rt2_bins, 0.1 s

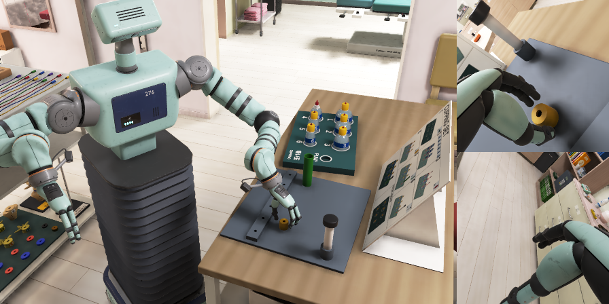R 429 -366 231, 0 0 -100, 100 0 0, 81, tips 13 -10 103, 18 89 104, 3 90 105. L 570 202 38, 0 0 -100, -95 -30 0, 39, tips 12 -13 105, 20 -65 105, 5 -65 105. Base. Camera 1306 -507 925, -69 48 -53, 59 81 -3

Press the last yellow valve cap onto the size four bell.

0 128 128 128 128 128 128 0 128 128 128 128 128 128 128 128 128 128 128 126 128 128 128 131 128 128 128 128 128 128 128 128 128 128 128 128
